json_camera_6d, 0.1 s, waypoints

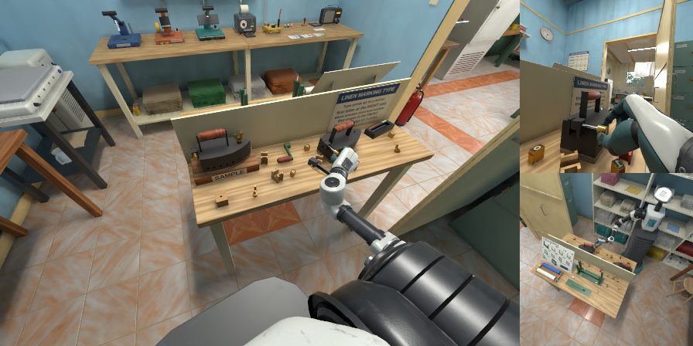R 305 -78 775, 10 -26 96, 69 -68 -25, 4, tips 16 33 124, 16 58 125, 7 45 63, -10 43 56, -22 42 51. Base. Head -29 47. Camera 613, 1 -66 -75
{"arm": {"position": [0.305, -0.078, 0.775], "rotation": [-0.720, -0.685, -0.112, 0.687, -0.682, -0.252], "gripper": 0.004, "thumb": [0.016, 0.033, 0.124], "index": [0.016, 0.058, 0.125], "middle": [0.007, 0.045, 0.063], "ring": [-0.010, 0.043, 0.056], "little": [-0.022, 0.042, 0.051]}, "base": [0.000, 0.000, 0.000], "head": [-0.498, 0.822]}

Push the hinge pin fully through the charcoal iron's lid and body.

{"arm": {"position": [0.296, -0.089, 0.785], "rotation": [-0.721, -0.683, -0.116, 0.687, -0.683, -0.248], "gripper": 0.000, "thumb": [0.017, 0.045, 0.120], "index": [0.018, 0.047, 0.122], "middle": [0.007, 0.045, 0.063], "ring": [-0.010, 0.042, 0.056], "little": [-0.021, 0.041, 0.051]}, "base": [0.000, 0.000, 0.000], "head": [-0.493, 0.822]}
